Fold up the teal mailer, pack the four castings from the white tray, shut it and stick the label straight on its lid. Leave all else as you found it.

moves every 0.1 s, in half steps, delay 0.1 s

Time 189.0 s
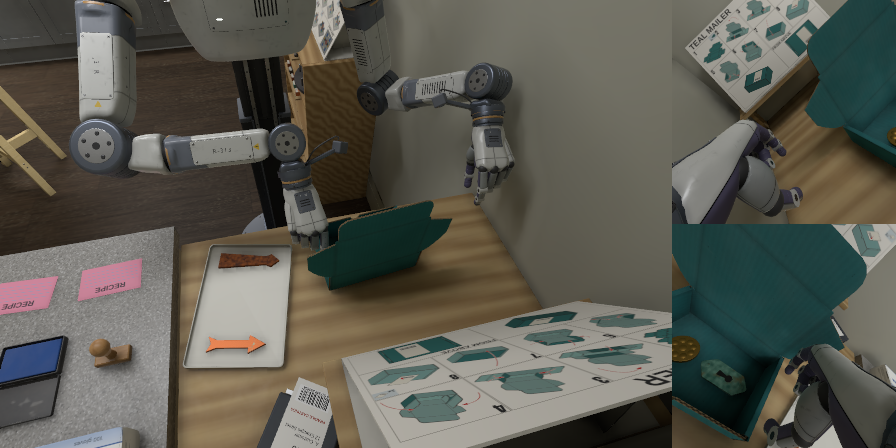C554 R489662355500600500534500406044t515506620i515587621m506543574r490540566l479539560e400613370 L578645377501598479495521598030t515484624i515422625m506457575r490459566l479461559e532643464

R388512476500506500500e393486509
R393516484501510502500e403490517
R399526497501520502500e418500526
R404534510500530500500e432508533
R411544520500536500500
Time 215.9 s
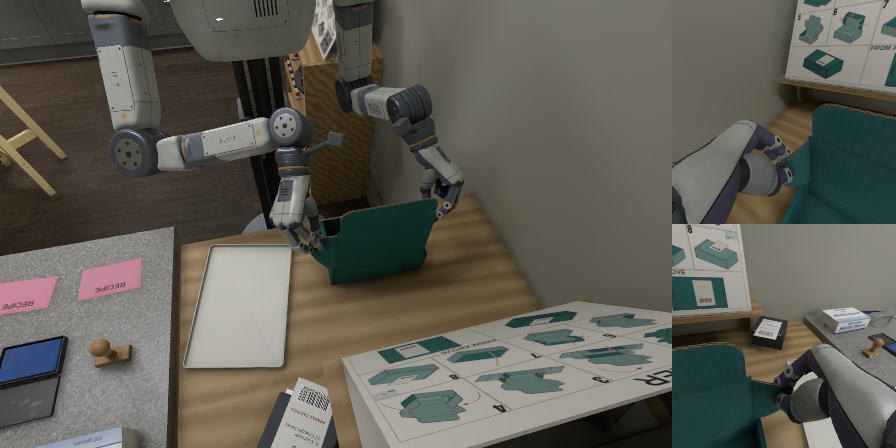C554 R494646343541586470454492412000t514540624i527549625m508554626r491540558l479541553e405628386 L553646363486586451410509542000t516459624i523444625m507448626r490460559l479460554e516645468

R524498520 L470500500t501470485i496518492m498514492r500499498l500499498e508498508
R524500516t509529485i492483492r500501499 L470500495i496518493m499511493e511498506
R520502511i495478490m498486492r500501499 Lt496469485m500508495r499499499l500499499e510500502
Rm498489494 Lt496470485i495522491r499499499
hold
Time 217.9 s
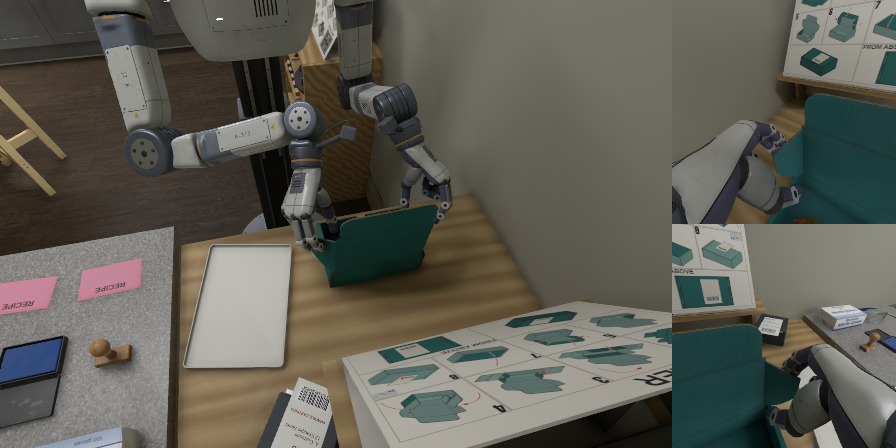C554 R498646347540586470452492412040t515521625i523575625m507577625r490541565l479539557e410629387 L547646363486586451409508541045t516481625i524418624m506425625r490459564l479462557e517645470

R494492502i500498500m501495500 L504492505i500505500m500501500l500500502e519498505
R484482504l500500501 L508482514i500504500e544494512
R478474505 L513472521e562490517
R477472508 L514470522e554488514
R477472508 L515470520
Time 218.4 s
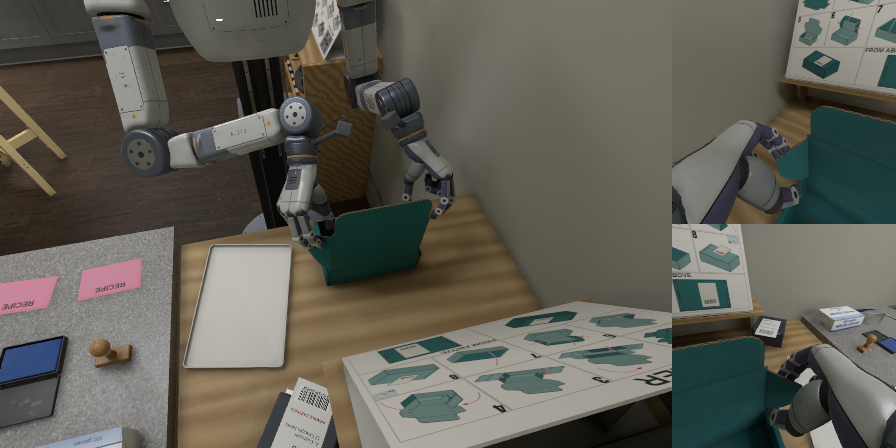C554 R496643348540586470452492412036t515521625i524572625m507572625r490541566l479539559e409628387 L549643365486586451409509541040t515481625i524426625m506426625r490459566l479461560e523644472

R477472508 L515472520500502500500
R479470502499496503500 L512480523499508498500i500499500
R487468499499490507500e491484478 L509492527498514494500
R496466495498484512500e494476470 L507506532499522492500
R503466492498478516500 L504518535498530490500
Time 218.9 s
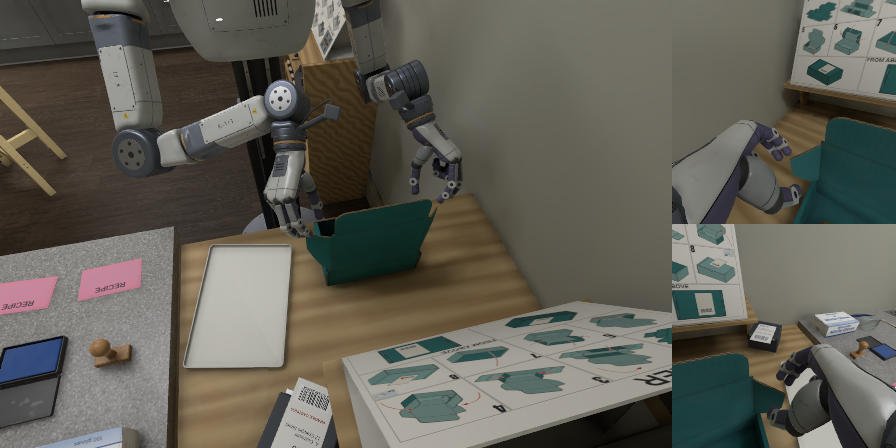C554 R491636349540587470455490411036t515521625i524572625m507572625r490541566l479539559e406627385 L552638371485586451411510545040t515481625i524427626m506426625r490459566l479461560e530642477

R506464489497474519500 L502524536495534489500
R507464486498472520500 L501524534495534489500
R507462486498472520500 L501524534495534489500
R507462486498472520500 L501524534495534489500
R510462487496472521500 L501526534495536489500
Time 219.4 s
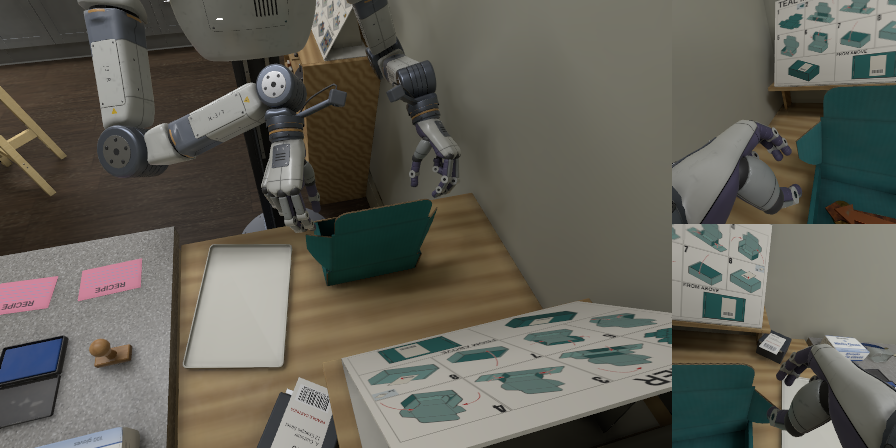C554 R491629347533591476474484405036t515521625i524572625m507572625r490541566l479539559e405620377 L552642378481586453426518564040t515481625i524426626m506426625r490459566l479461560e539633497

R510462487497470523500 L503524533495536489500
R516462487497470523500e509454464 L501526532495538487500
R521462487496470521500e512452467 L499530529493538488500
R518472492497478514500 L498524520494528492500
R509486496499488507500
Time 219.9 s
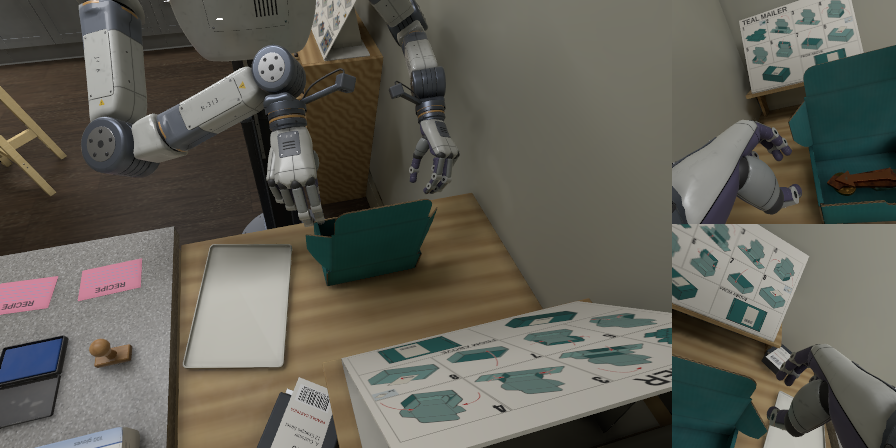C554 R494619343519596480504479402036t515521625i524572625m507572625r490541566l479539559e407610368 L552649387475587457454529584040t515481625i524426626m506426625r490459566l479461560e553616511

R502498499
hold
hold
L500500500
Le477520501
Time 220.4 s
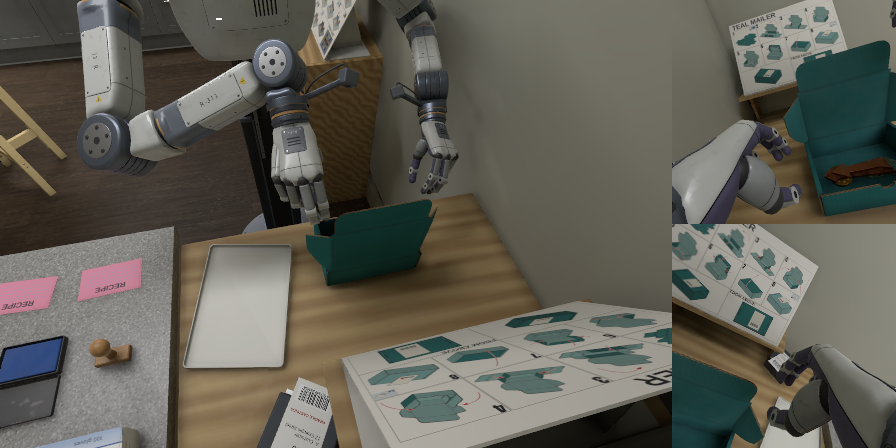C554 R495617343517597480510479403036t515521625i524572625m507572625r490541566l479539559e408608367 L552651388474587457459530586040t515481625i524426626m506426625r490459566l479461560e557612513

Le452542499
R500500500 Le431556497
Le426558490
Le419558484
Le414558476
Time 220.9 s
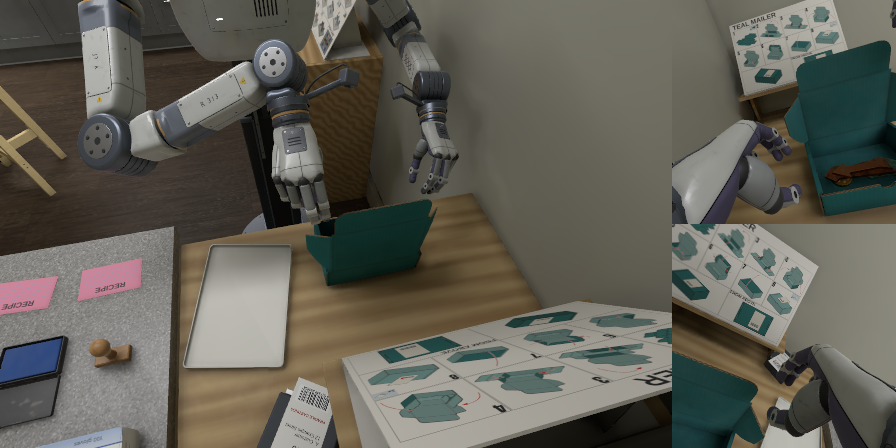C554 R495617343517597480510479403036t515521625i524572625m507572625r490541566l479539559e408608367 L552651388474587457459530586040t515481625i524426626m506426625r490459566l479461560e546621512

Le411556468
Le408554458
Le407552450
Le414544445
Le444528461
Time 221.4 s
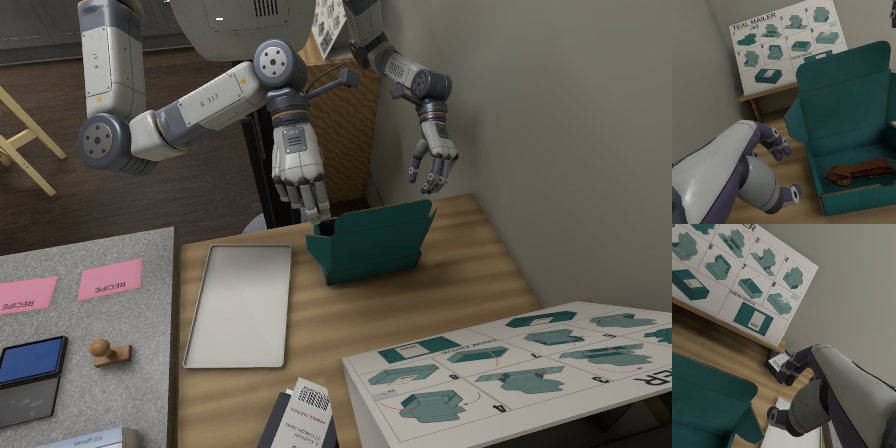C554 R495617343517596480510479403036t515521625i524572625m507572625r490541566l479539559e408608367 L552651388474586457459531586040t515481625i524426626m506426625r490459566l479461560e524634504

hold
hold
hold
hold
R517494499498494505500 L493514505498512496500e531484526
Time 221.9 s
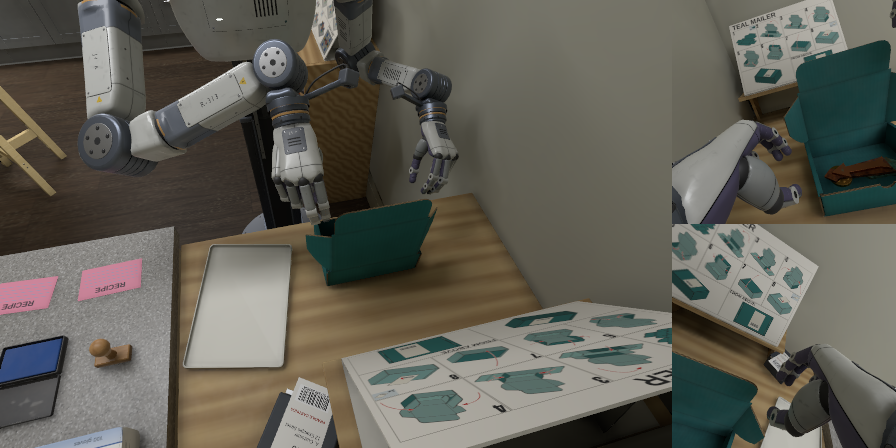C554 R495617343517597480510479403036t515521625i524572625m507572625r490541566l479539559e408608367 L552651388474587457459530586040t515481625i524426626m506426625r490459566l479461560e517638499

R536486498496488510500 L488528507495524493500e557468547
R566482498492482512500 L482542508492530491500e563464547
R587484500490480513500 L479548502490530491500e549472529
R591488500488480514500 L473552498490532491500e539482514
R581494501489484511500e561458496 L470552495490532491500
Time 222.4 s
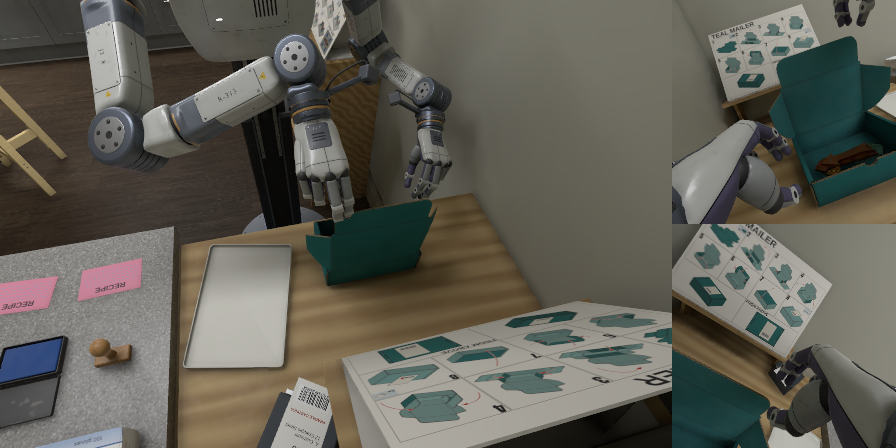C554 R506614343512597478521476405036t515521625i524572625m507572625r490541566l479539559e417603366 L549657389472586458476536590040t515481625i524426626m506426625r490459566l479461560e527632507

R552514500494490507500e534464492 L475550498492524492500
R524530501496494502500e509486496 L484544498496516495500
R505528502e497502499 L494538501
R500514500 L500534500
R500504500500500500500 L503532501
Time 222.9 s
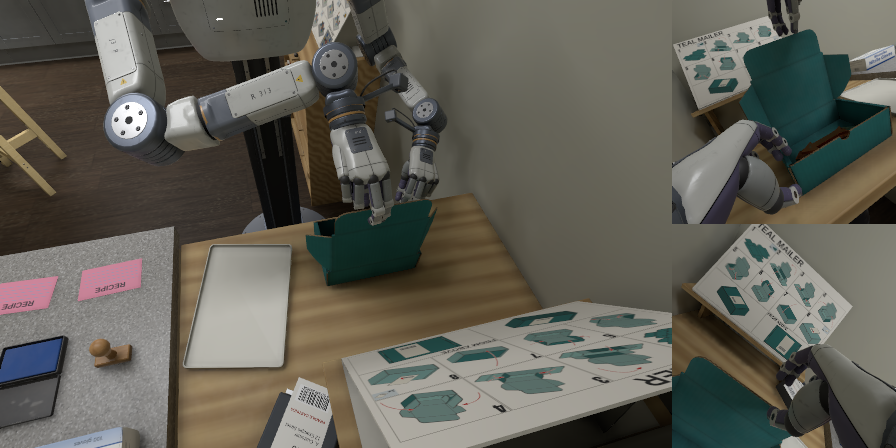C554 R518618342509596474530472409036t515521625i524572625m507572625r490541566l479539559e425597365 L544669389468585459495542591040t515481625i524426626m506426625r490459566l479461560e532631506

L503538503
L503534501503500501500
Lm498504503
hold
Lm498506504
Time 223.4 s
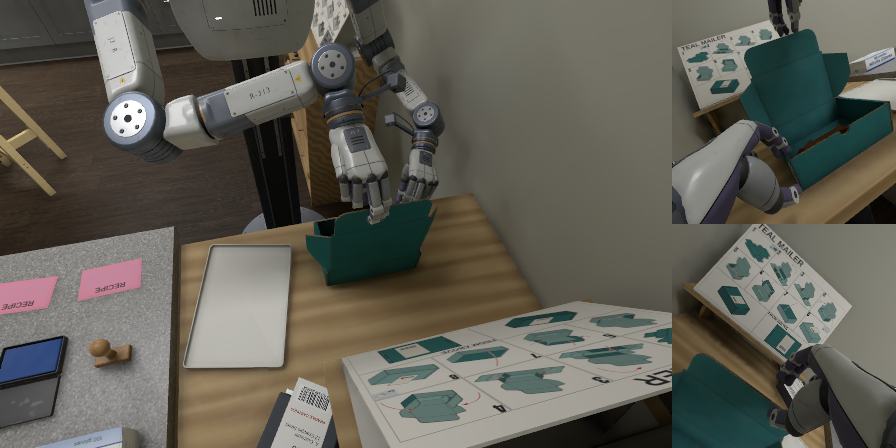C554 R517618343509596473530472409036t515521625i524572625m507572625r490541566l479539559e425597365 L544670389468584455494545589042t515481625i524425626m508422623r490459566l479461560e531632506

R504502494 L499530498m497506504
Lm497506504
Lm497507503
R507504491 Lm497507503
R510506487
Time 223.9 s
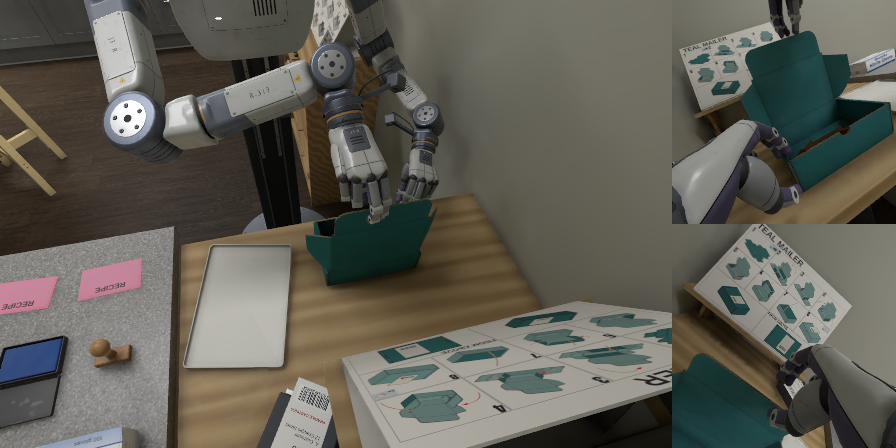C554 R517618343509596473530472409036t515521625i524572625m507572625r490541566l479539559e425597365 L544670389469583454494546588042t515481625i524426626m508423625r490459566l479461560e530632506

Lm496508502
R507504491
Lm496508502
hold
Lm497508502
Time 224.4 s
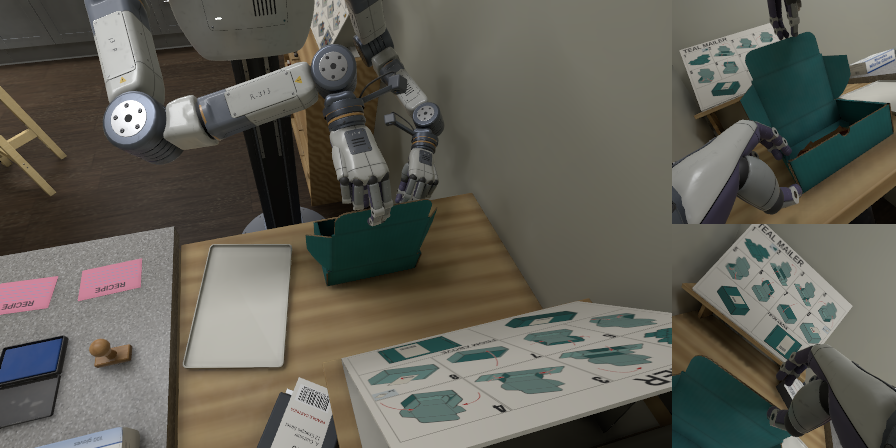C554 R517618343509596473530472409036t515521625i524572625m507572625r490541566l479539559e425597365 L544670389469583454494547588041t515481625i524426626m506424625r490459566l479461560e530632506

R505508496t500505500i500496500m500495500 Lm497508502
R503516497500504500500e499496498 Lm498509502
R502524499501506502500t500505500i500496500e501492497
R501526497501508502500t500505500i500496500m500495500e503490497
R501528497503508501500t500505500i500496500m500495500e504494498
R501526497502508499500t500505500i500496500m500495500e501494497
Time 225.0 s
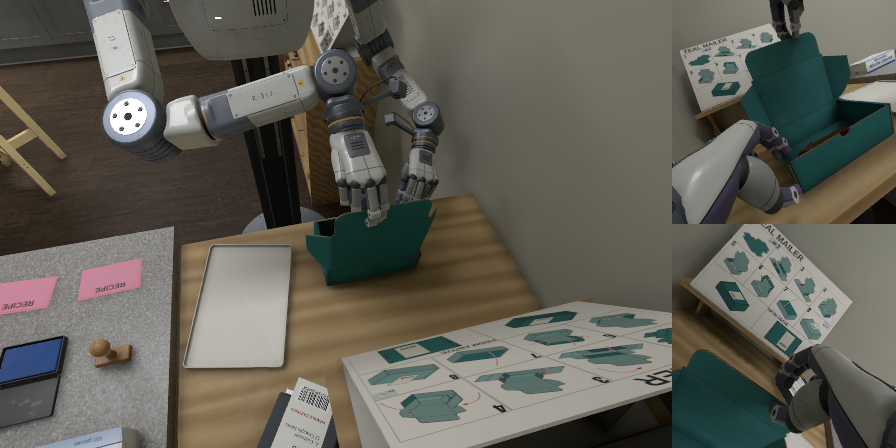C554 R517621343508596473527472408025t515527625i524567625m507567625r490541566l479539559e425596365 L544670389469583454495547588041t515481625i524426626m506425626r490459566l479461560e530631506

R503522497500506500500t500505500i500496500m500495500e501494497 Lm498509501
Rt499505500i500496500m500495500
R504508494t499505500i500496500m500495500
Rt500505500i500495500m500495500
R505508496493500499500t500506500i500495500m500495500
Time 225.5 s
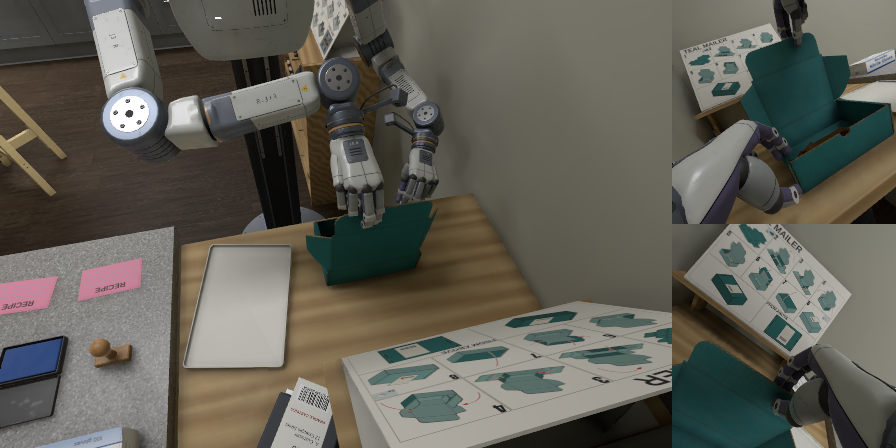C554 R516624344507596473524472407012t515534625i524562625m507559625r490541566l479539559e426595364 L544670389469583454494547588041t515481625i524426626m506425626r490459566l479461560e530632506

R506512498479500496500t500506500i500495500m500495500
R504516500466500493500t500506500i500495500m500495500
R503520501461500490500t500500499i500495500m500500499
R502526504460500489500t501507498i499497499m499496498 Lm498509500
R502532504460500489500t502519492i497491496m499490495r500500498l500501498
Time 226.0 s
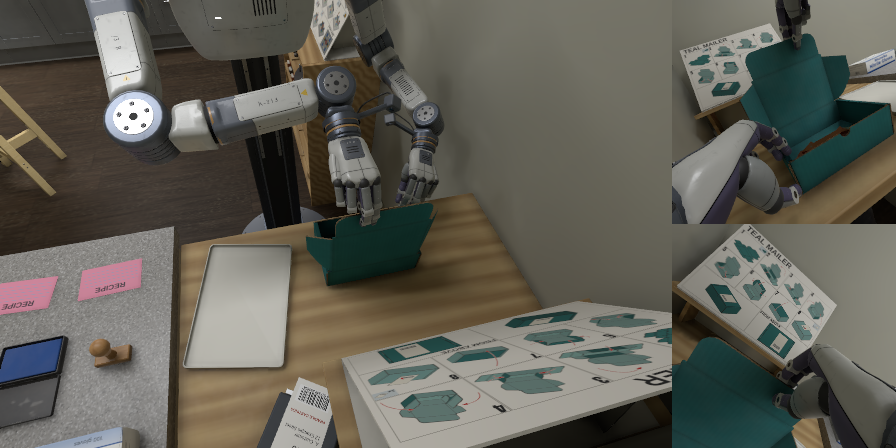C554 R516625344511589455522454414001t515539625i525556626m507555626r490541566l479539559e425597365 L544670389469583454494547588041t515481625i524426626m506425626r490459566l479461560e530632506

R502532506461500490500t504530486i496486493m498486493r500500497l501500497e500536520
R500536511461500490500t504531485i496483492m498483491e499548529 Lm498510500
R499538513459500491500t504528486r500500497l501500497e498556536
R496540517459500491500t505526487m500482489r500500497e495558539
R497542519460500493500t504524488i498482492m497481489l500500498e496558543 Lm498511500
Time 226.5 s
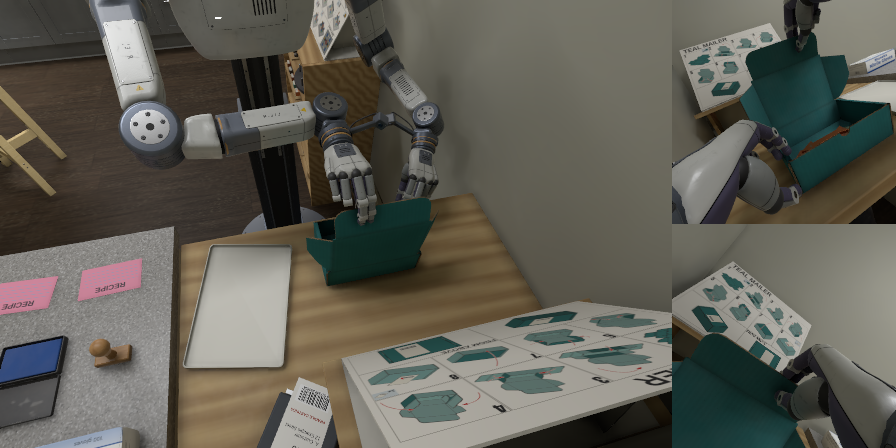C554 R515628347519567429516426435000t514545623i522557625m508556627r490540563l479539556e424606370 L544670389469583454494547588041t515481625i524426626m506424625r490459566l479461560e530632506

R496544521462500492500i498481492m497480488r500500497l500500498e498558546
R496546521464500491500t504526487i498483493m498482490l500500498e498554546
R497548519466500493500e499552548
R500548511474500496500r499501497l500501498e499544544 Lm498512500
R502546506484500498500e500534537
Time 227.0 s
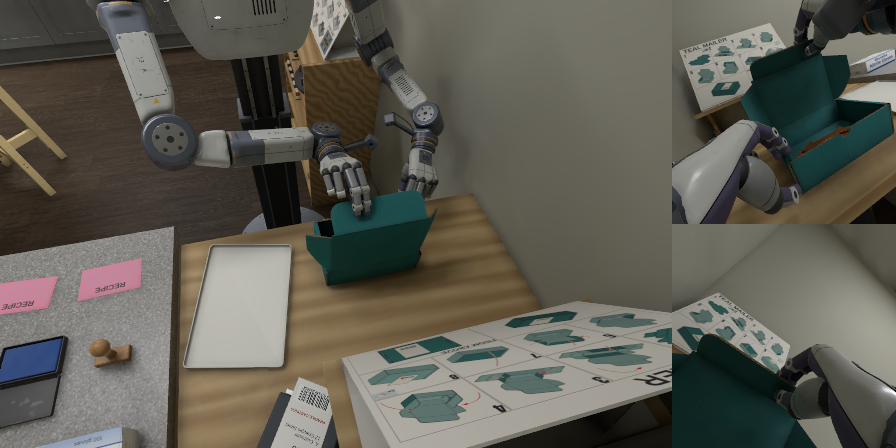C554 R514633354523539411509408462000t515545623i526557626m509557626r491540559l479539553e424618380 L544670389469583454494547588041t515481625i524426626m506425625r490459566l479461560e530632506

R506538499491500499500e500522526
Rt503528485i495485494m495482491r500501499l500501499
hold
hold
R507526497t502522490i496488496m495484493r500501499l500501500 Lt500499500i500501500m499506501
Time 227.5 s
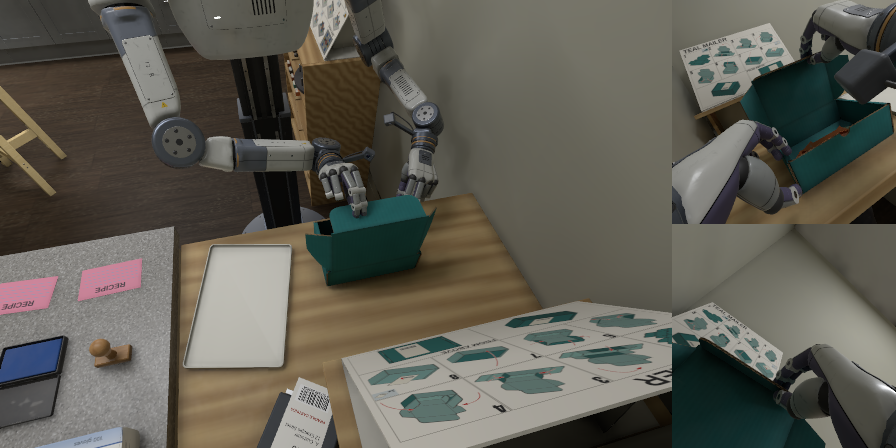C554 R513637355524528407506404472000t516544624i525557626m511558626r490542557l478541551e424623385 L544670389469583454494547588041t515481625i524426626m506425625r490459566l479461560e530631506

R504536500t501508497i499496499m498495498r499500500l500500501e493518520 Lt500494499i500503500m500505500l500500499
R505544496t500499500i501501500m501501500r500499500l500499500e493524525 Lt501486498i499507499m500507499r500500497l501499498
R505546487t501496500i501501499m501501499l500499500e493522525 Lt501480495i499510498m499511498l501500497
R509542481t500494500i500502499m501500498e498518520 Lt501484496r500500497l501499497
R509536481t500481500i500509498m499508498r500499504l500500503e498514520 Lt499509502i500499500m499505502r500500502l500500502
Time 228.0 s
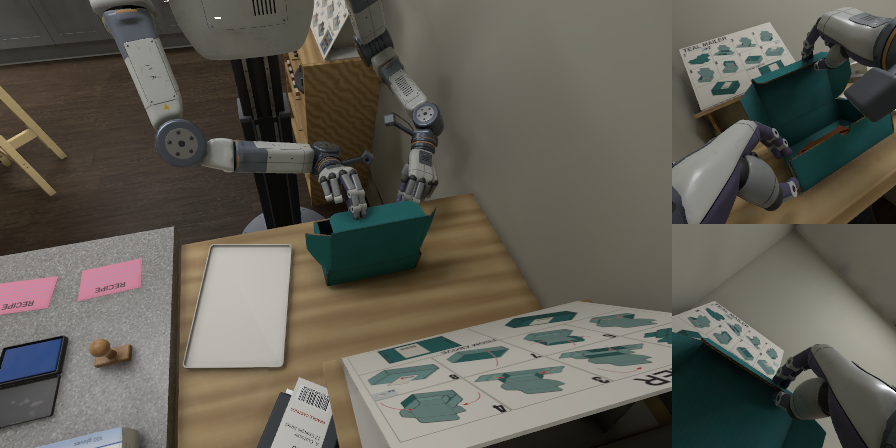C554 R513641356524528407506404472009t516541624i527564627m512566628r490541557l478541551e423626389 L544670389469583454494546588028t516469623i524429625m507424624r490459564l479461558e530632506

R509530485t499478499i498513498m497507497l501499503e499512518 Lr500500502l500500502
R505520491t499482499i497512497m496504495r500502505l501499506e496512517 Lt499515503m501493503
R499496509t499494500m494498496r500500505e485518521 Li497503500m502493503r500500501l500500501
R491472525505500502500t500501501i497502499m495494497e469526529 L504504498m502493502
R481452536510496504500t500503501i498499501m496493499r500499503l500500502e450528526 L511484500i496506499m502493502
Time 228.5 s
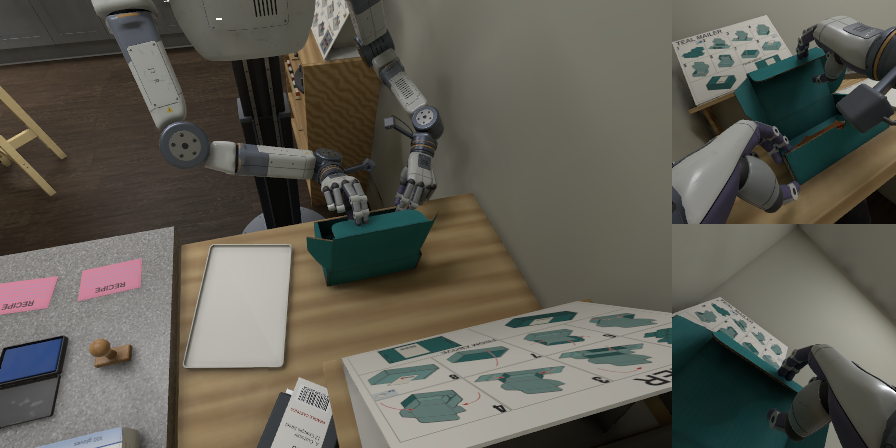C554 R514646355524530408507404471045t515519624i524578624m509580625r490541561l479539556e423630393 L544673389468585457495544590035t515477624i526424626m505431624r490459565l479461559e531632505

R471444539518494506500i500495501m498493499r500500502l500500502e441520510 L517460499i495508499m502493502
R460444534525490509500i501493502m499494500e434508493 L528438490504502498500i495509499
R452450525533486510500i501494501e429500482 L536430476505504496500i495509499m503493502
R446468501534482509500m499497501e419492473 L546430459508506494500i495510498
R442484481536480509500m501500502e411484468 L552430448510506493500i494510498m503492502
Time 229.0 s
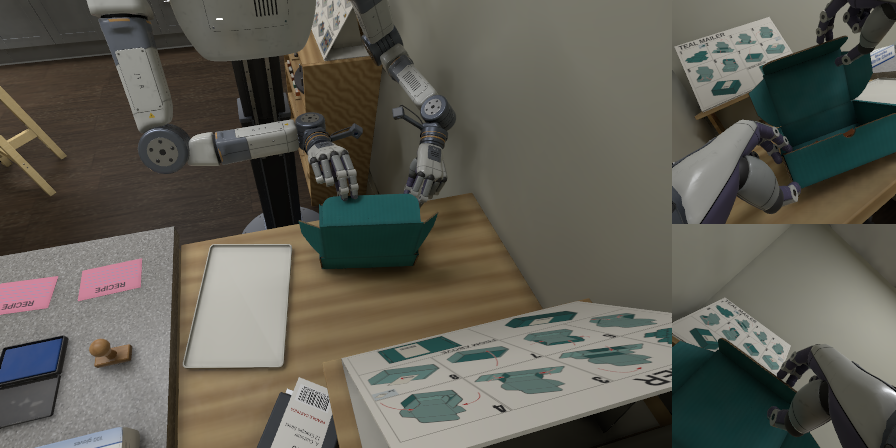C554 R508635363527543414513410459036t515521625i523574625m504571623r490540566l478539559e409633395 L548665388469586460496541591036t515478624i526424626m505430625r490459566l479461559e537630505

R443494468536478509500m502502502e409476465 L556430442510506493500i494510498m504492502
R442496466536478509500e408468463 L555432440510508493500i495510498m504491502
R442498466534478509500e408462463 L548436438511508491500i499504499m502497500
R442498466534480509500e411452464 L536444431511506491500i503496501m499504499
R449504461536480509500e419446463 L515460418509506492500i503494501m498506498
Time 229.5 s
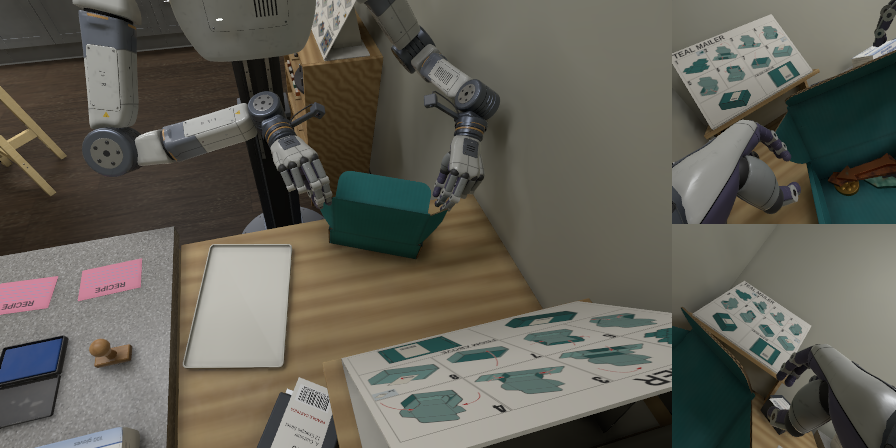C554 R495632359536569437529427437035t515522625i523572626m506572626r490540566l478539559e387627386 L560649376472591469504534594035t515478624i520435624m509422627r490459566l479461559e558626489

R459508454539480510500e429440461 L496474408508504492500i502494501m498505499
R475516446537482510500e450440460 L479496424507504495500
R489520439538484512500e473440457 L469512448i501498500
R506528432536486513500e496444454 L475516478502500499500
R518532429536488513500e515448453 L489508494
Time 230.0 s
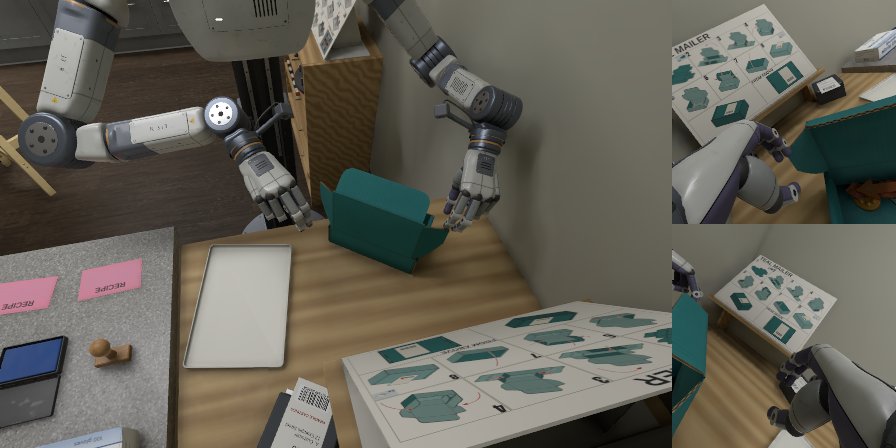C554 R485635348537588469546454424035t515522625i523572626m506572626r490540566l478539559e373614377 L560642356476594477510526596035t515478624i523428625m506428625r490459566l479461559e566624469

R529536444528490510500
R534538468520494507500
R525528487
hold
hold
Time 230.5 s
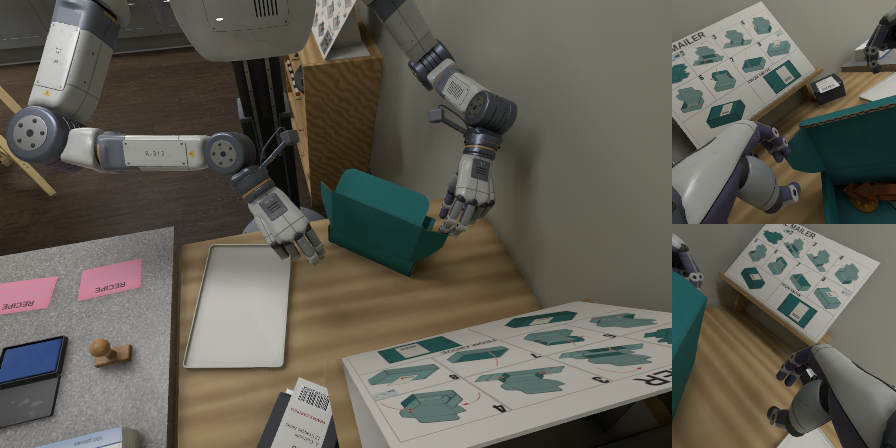C554 R490643338532594490554474420035t515522625i523572626m506572626r490540566l478539559e379607370 L559643356477595477509526596035t515478624i524428625m506428625r490459566l479461559e565625468

hold
hold
hold
R500502500
R499502503
R498500505
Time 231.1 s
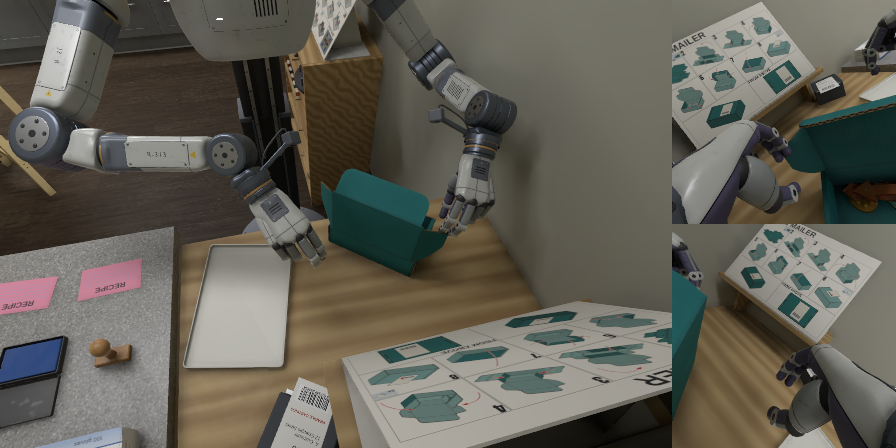C554 R491644338531594490554474420035t515522625i523572626m506572626r490540566l478539559e379607370 L559643356477594477509526596035t515478624i524428625m506428625r490459566l479461559e565625468

hold
hold
hold
R502488519500508500500 L500488496500506500500
R501476539500520500500 L499478492500514500500
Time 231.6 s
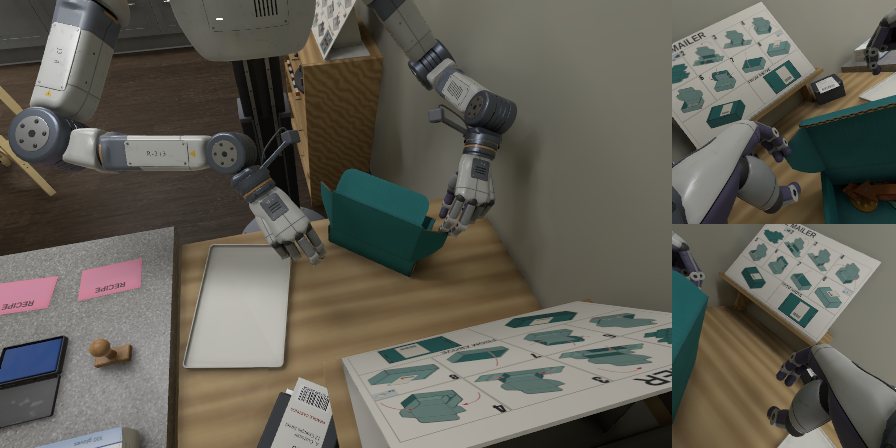C554 R490644338531594490554474420035t515522625i523572626m506572626r490540566l478539559e379607370 L559643356477594477509526596035t515478624i524428625m506428625r490459566l479461559e565625468

R504478561500530500500 L498478486500524500500
R506490569500538500500e548542521 L496490480500534500500
R508498575500540500500e561548526 L497498477500538500500
R507500577500542500500e569548529 L496500476500538500500
R507504577501542502500e576550535 L497502477500536500500
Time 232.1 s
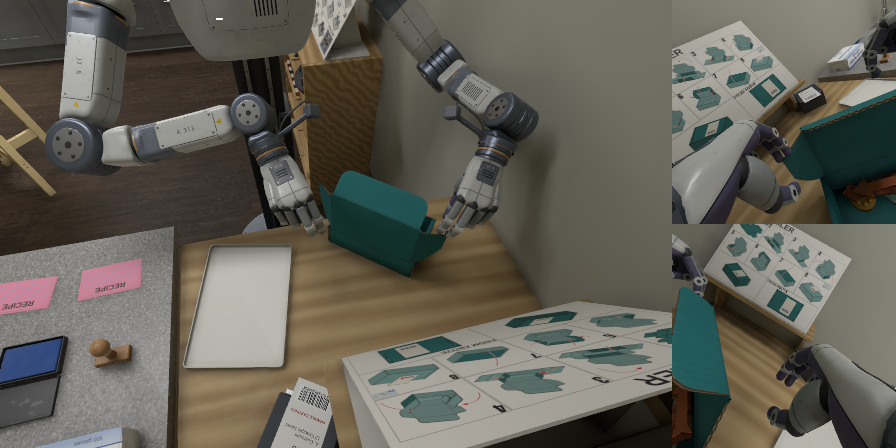C554 R491640353528594482530474408035t515522625i523572626m506572626r490540566l478539559e387615374 L558640352472595483532526591035t515478624i524428625m506429625r490459566l479461559e569621460

R505502578501542502500e582546539 L495502478500534500500
R507500577500542500500e586542544 L495502478500534500500
R506502576500542500500e582536545 L495502478500536500500m500498501
R505514563500536500500 L494504476502538499500
R505526548501526502500 L494506476502536499500
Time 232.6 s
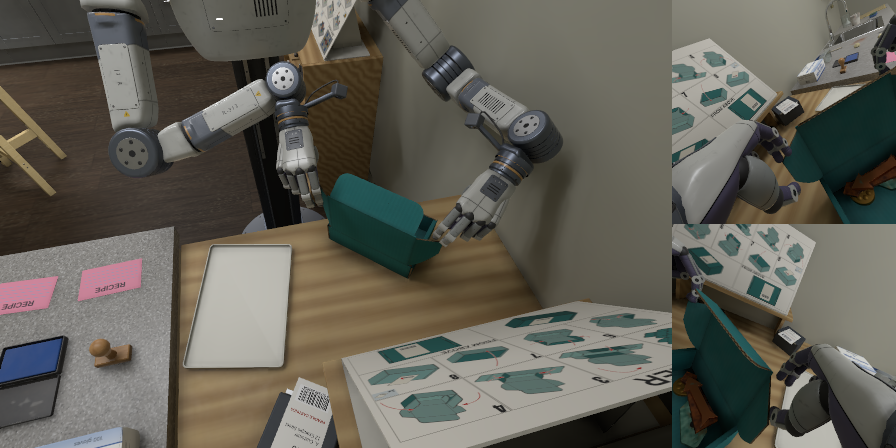C554 R493640371521594474497474403035t515522625i523572626m506572626r490540566l478539559e405626383 L557640347468594492557526578035t515478624i524428625m506429625r490459566l479461559e570618446

R502524525501514502500 L494516481500528500500
L495526489500518500500m501498501
L497526497502510499500
L498522501m501498502
R502500499t501500500 Lm500498503
